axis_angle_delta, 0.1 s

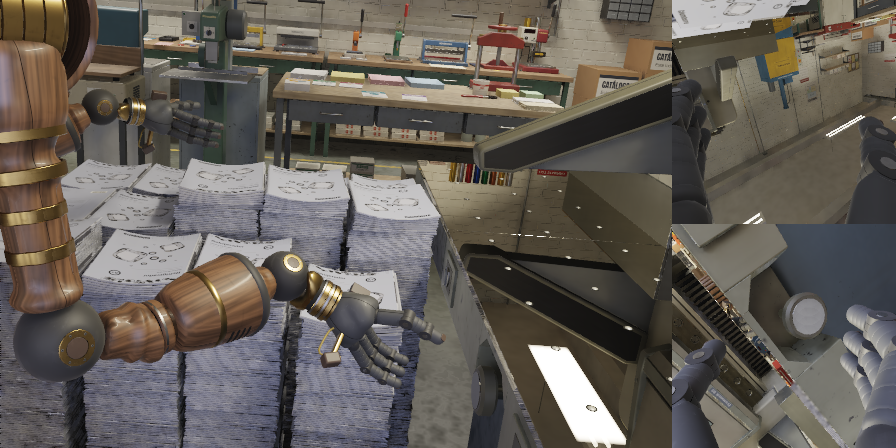R 558 -460 879, 57 -69 -45, 9 60 -79, 102, tips 0 -60 145, 23 59 147, 0 59 147, -23 59 147. L 685 303 1093, 97 -22 -14, 25 93 28, 126, tips 0 76 145, 23 -74 147, 0 -74 147, -23 -74 147. Camera -200 -1005 1396, 68 66 -32, 71 -70 8

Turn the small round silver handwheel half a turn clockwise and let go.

right position: 2.2 -0.6 -1.8; rotation: -0.92 -0.35 0.15 9.7; gripper: 10.2; thumb: 0.0 -0.1 0.1; index: 0.0 0.0 0.0; middle: 0.0 0.0 0.0; ring: 0.0 0.0 0.0
left position: 0.0 0.0 0.0
